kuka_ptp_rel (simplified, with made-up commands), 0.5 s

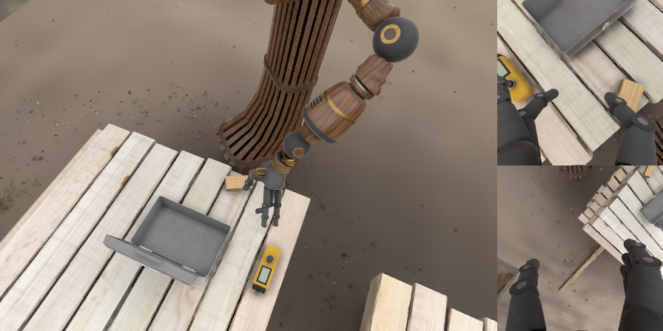R joints 111 -22 7 8 -116 -66, 667 22 1472, 0 0 -100, 0 100 0, 126, tips 0 -75 145, 23 74 147, 0 74 147, -23 74 147. L joints -51 80 90 49 -10 118, 368 643 905, 50 9 -86, 1 -100 -10, 73, tips 0 48 145, 23 -103 129, 0 -42 147, -23 -103 129. Torso joints 926. Camera 651 1060 1853, -28 -47 -84, -92 39 9

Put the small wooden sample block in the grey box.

R: PTP_REL {A1 -0.98, A2 0.02, A3 1.55, A4 -0.31, A5 -0.68, A6 0.07}
L: PTP_REL {A1 4.57, A2 -12.11, A3 2.89, A4 25.82, A5 0.24, A6 -48.45}
L: GRIP(73.7)
SET_torso({t1 0.9})
